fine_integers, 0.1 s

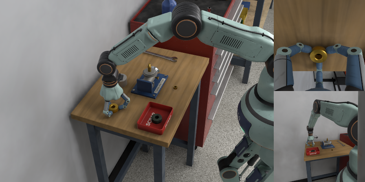R 612 -110 3, 0 0 -100, -53 85 0, 42, tips 0 -31 134, 24 14 133, -25 14 133. Base. Camera 538 982 1054, -2 -75 -66, -100 7 -5
61220,-11034,272,8656,-30177,53,4216,0,-3139,13387,2403,1371,13271,-2451,1392,13268,0,0,0

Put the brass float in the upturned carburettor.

61220,-11036,285,8656,-30177,54,2472,0,-2639,13187,1703,971,12871,-1751,992,12868,6,-2,0
